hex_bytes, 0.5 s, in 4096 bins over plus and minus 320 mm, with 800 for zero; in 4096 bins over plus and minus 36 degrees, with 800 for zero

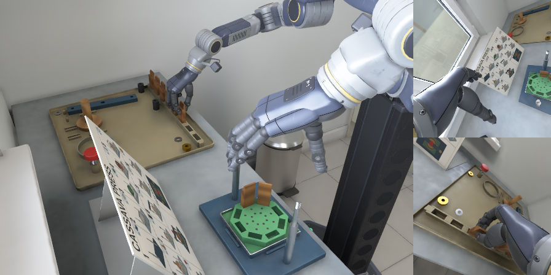R -89 651 1062, 0 100 0, -89 0 -46, 9, tips 15 34 124, 24 58 126, 6 58 125, -10 40 60, -21 40 54. L 100 333 404, 0 100 0, 97 0 -22, 96, tips 15 12 123, 21 -106 124, 4 -106 125, -13 -107 122, -28 -104 102. Base. Camera 725, 0 59 81, 100 1 0

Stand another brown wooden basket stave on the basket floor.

80F80378F8038007E4FFF8008008008008008008008008008018037F67FD80A7ED800800800800800800000800800800800800800800800800800800800800800800800800800
